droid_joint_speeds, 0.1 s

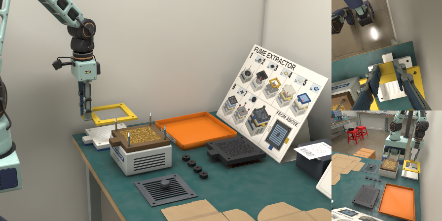R joints -57 21 -25 118 12 44 25, 364 242 117, 0 -1 -100, -1 100 -1, 31. Torso joints 326. Base. Camera -48 -1366 806, 37 85 -38, 92 -39 1

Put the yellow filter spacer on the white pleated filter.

[0.17, 0.38, 0.21, 0.10, 0.25, -0.47, -0.19, 0.85, 0.000, 0.000, 0.000, 0.00]
